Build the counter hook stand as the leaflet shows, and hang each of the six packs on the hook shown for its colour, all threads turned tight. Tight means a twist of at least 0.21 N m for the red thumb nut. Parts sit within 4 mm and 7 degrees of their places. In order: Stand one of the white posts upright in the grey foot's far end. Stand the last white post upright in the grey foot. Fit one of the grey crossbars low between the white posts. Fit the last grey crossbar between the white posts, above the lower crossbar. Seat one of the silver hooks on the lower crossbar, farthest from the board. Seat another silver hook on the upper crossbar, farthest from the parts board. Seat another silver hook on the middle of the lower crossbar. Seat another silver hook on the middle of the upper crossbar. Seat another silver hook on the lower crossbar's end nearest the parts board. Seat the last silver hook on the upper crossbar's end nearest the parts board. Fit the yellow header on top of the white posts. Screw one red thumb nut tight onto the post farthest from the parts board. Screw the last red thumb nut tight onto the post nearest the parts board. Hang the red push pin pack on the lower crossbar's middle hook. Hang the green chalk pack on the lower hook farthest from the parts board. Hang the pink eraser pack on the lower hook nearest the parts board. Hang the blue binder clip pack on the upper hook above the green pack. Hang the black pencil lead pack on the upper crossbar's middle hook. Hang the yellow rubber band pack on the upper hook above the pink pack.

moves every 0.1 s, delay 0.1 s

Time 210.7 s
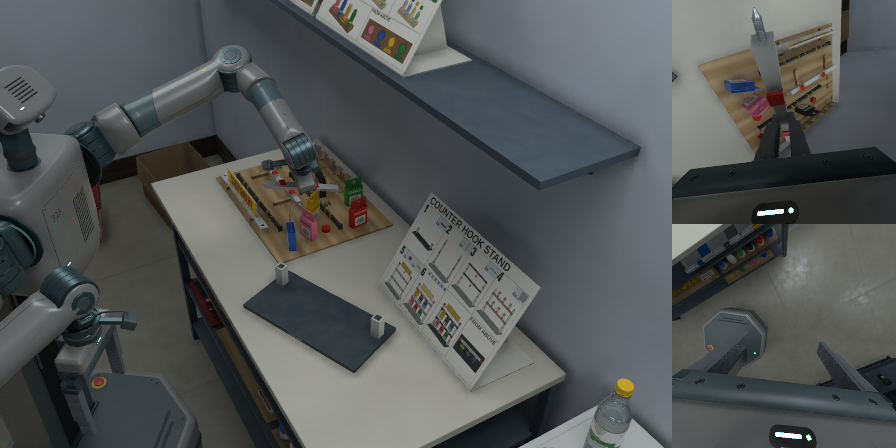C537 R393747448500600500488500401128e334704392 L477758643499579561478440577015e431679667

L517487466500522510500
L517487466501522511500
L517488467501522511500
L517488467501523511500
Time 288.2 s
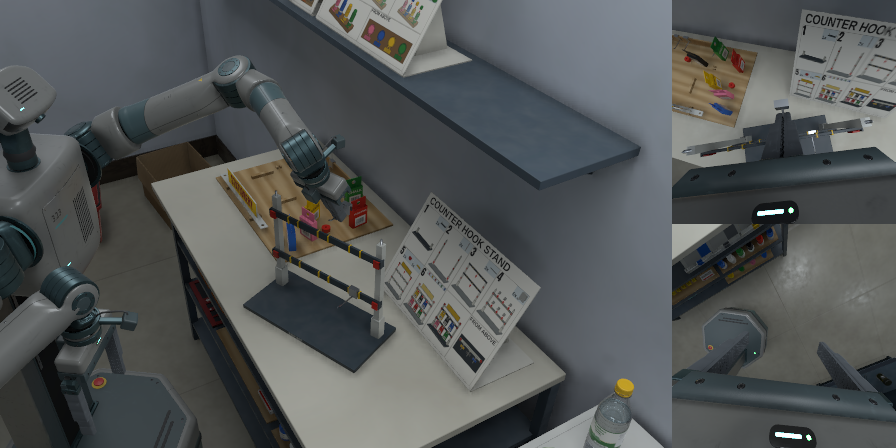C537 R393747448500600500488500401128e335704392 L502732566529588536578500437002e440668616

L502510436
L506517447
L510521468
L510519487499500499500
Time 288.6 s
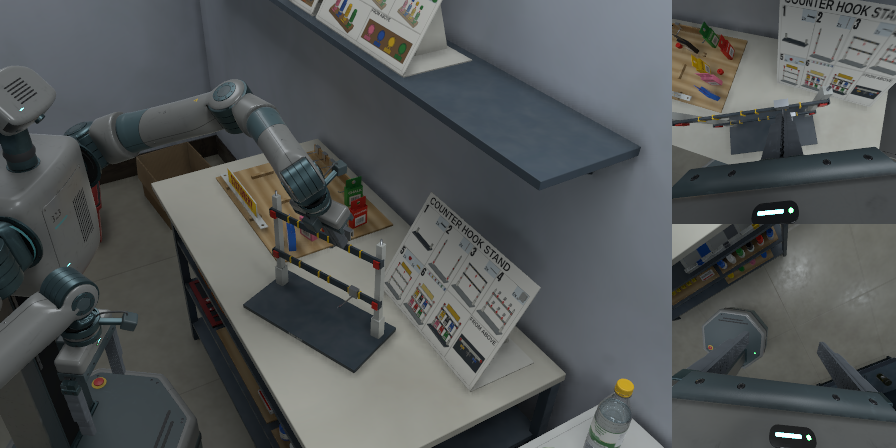C537 R393747448500600500488500401128e335704392 L503735548529588537579500439002e440672599

L508513499
hold
hold
L499499501
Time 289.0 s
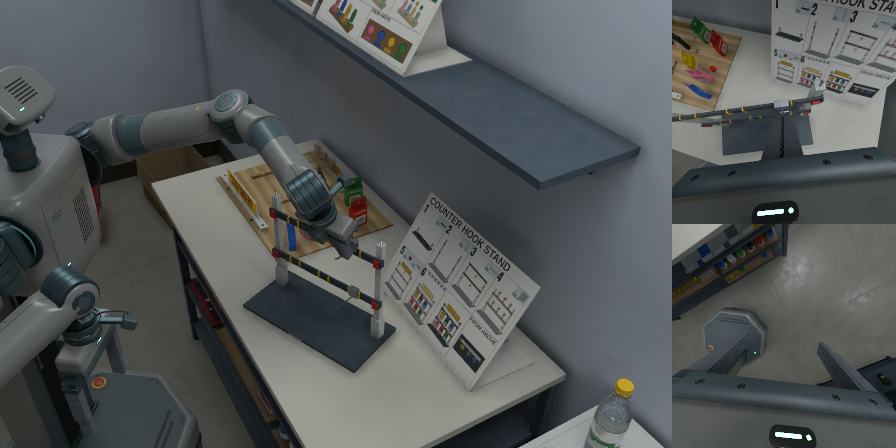C537 R393747448500600500488500401128e335704392 L506740547529588536579499439002e441676595

hold
hold
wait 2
L499499503
hold
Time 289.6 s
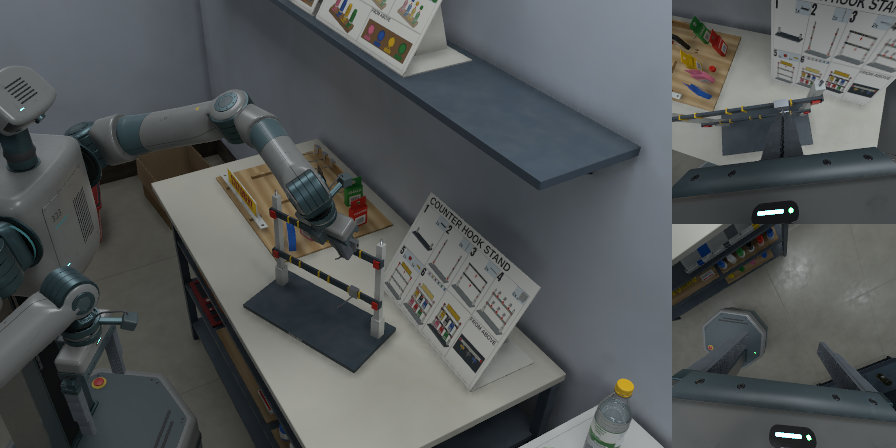C537 R393747448500600500488500401128e335704392 L506740547529588536579499439002e441676595

L499499503
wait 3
L499500502
L500502503
L501503503
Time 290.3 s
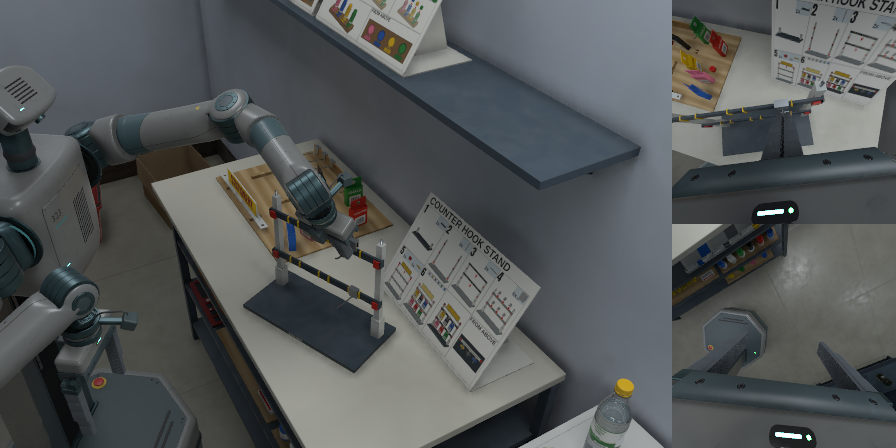C537 R393747448500600500488500401128e335704392 L506740547529588536579499439002e441676595

L502503504
L503502505501500500500
L503501506
L502502505
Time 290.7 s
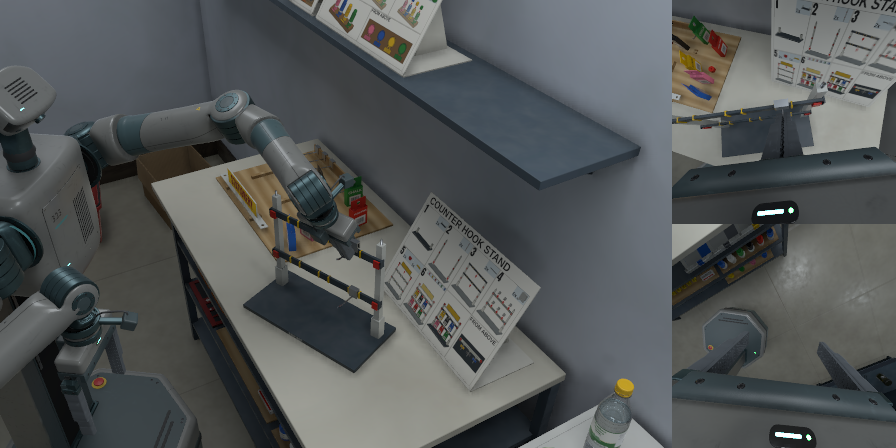C537 R393747448500600500488500401128e335704392 L507741548529588537579499439002e441677596

L501505504
L499507502
L499509501
L499510501
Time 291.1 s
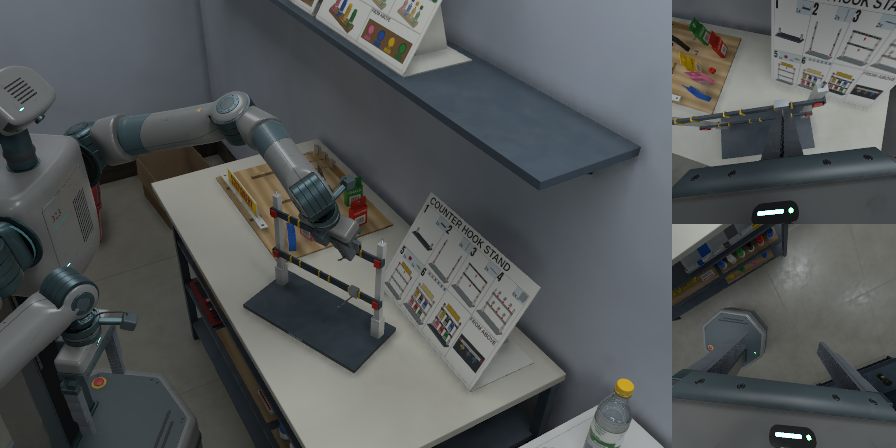C537 R392747448500600500488500401128e335704392 L507743549529588537579500439002e442678596

L498509500
L498506501
hold
hold
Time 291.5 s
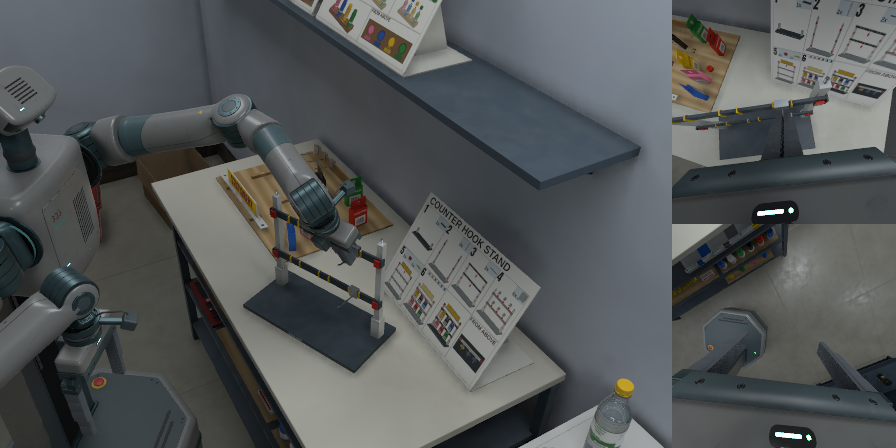C537 R393747448500600500488500401128e335704392 L507746548529588537579500439002e442679596

L499500501
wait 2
L499498501
L498497502
hold
L499498502499500500518
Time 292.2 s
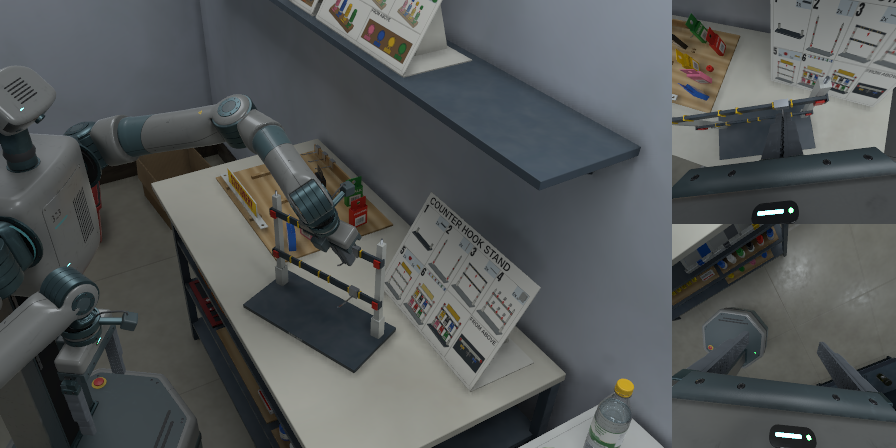C537 R393747448500600500488500401128e335704392 L507746548529588537579500439002e442679596

hold
L499500501
hold
L498498501
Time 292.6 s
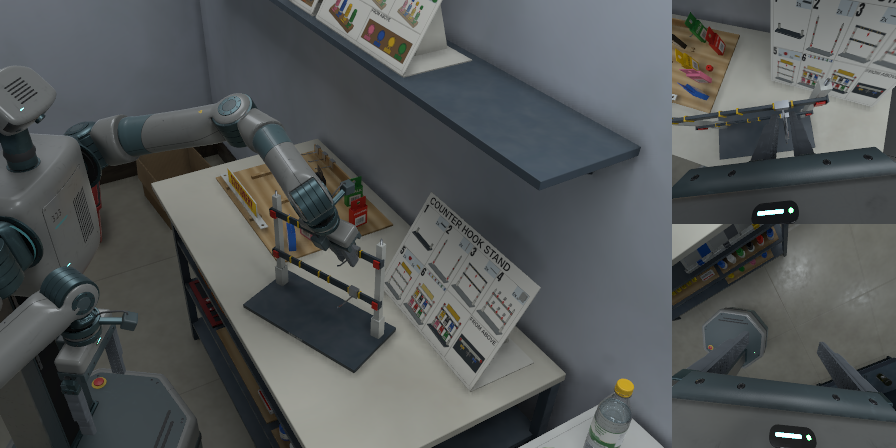C537 R393747448500600500488500401128e335704392 L507746548529588537579499438020e442679596

L497490500
L496480500
L493468506
L490461517
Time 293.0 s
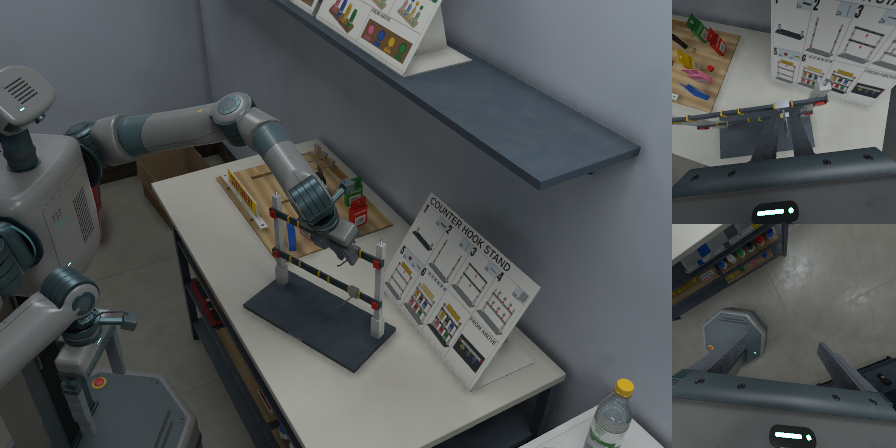C537 R393747448500600500488500401128e335704392 L506742548529588537579499439020e441677596

L489465536e496473535
L489476554500501500500
L490490566500503501500
L491501570500504501500
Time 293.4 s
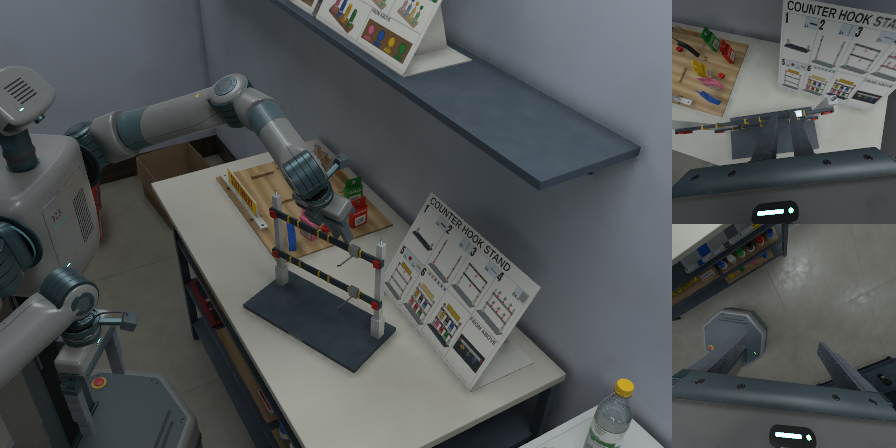C537 R392747448500600500488500401128e335704392 L504733557530588537579499438020e440669607

L492508570500504501500
L493511569500504501500
L494514569500504501500
L494516569500504501500
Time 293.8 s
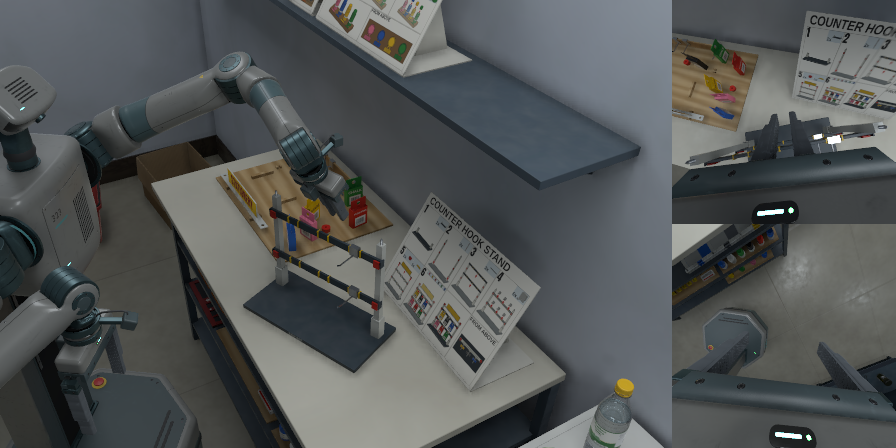C537 R393747448500600500488500401128e334704392 L501734580531588535575499434020e439667631

L495518569500504501500
L495519569500504501500e484512561
L495521568500504501500e481512559
L496521568500504500500
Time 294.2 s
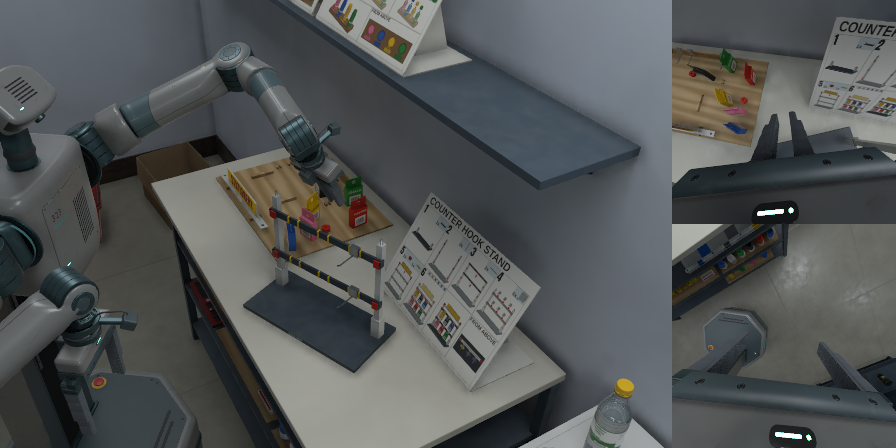C537 R393747448500600500488500401128e334704392 L500740602532588533572500431020e435671653

L495521568500504500500
L496521568500504500500
L496522568500504500500
L495522568500504500500
